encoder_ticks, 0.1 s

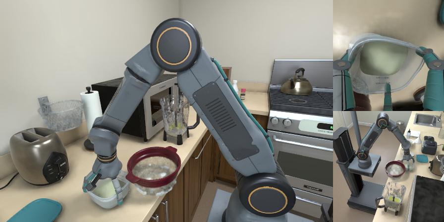R joints -15 27 116 -25 29 38, 534 90 41, 24 -7 -97, 93 -26 25, 132, tips 0 -76 147, 65 37 146, -64 34 147. Torso joints 525. Camera 102 412 511, 45 -82 -35, -88 -47 -4
1883,2353,3372,1766,2380,2478,132,0,-76,147,65,37,146,-64,34,147,525

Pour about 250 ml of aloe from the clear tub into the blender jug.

1883,2353,3373,1763,2379,2482,118,0,-62,150,43,25,148,-42,23,148,525
